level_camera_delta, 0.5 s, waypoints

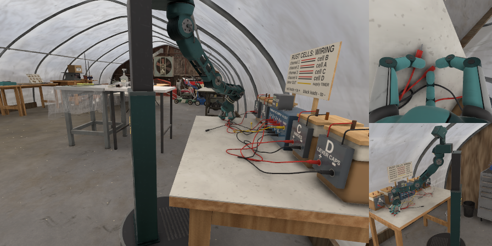R 330 309 1373, 11 85 52, 94 -26 22, 24, tips 0 -21 136, 18 10 137, -17 10 136. Base. Camera 327, 1 25 97, 100 -2 0

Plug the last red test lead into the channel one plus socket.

R513503481500500500501t500500500i500500500m499500501 B500500500
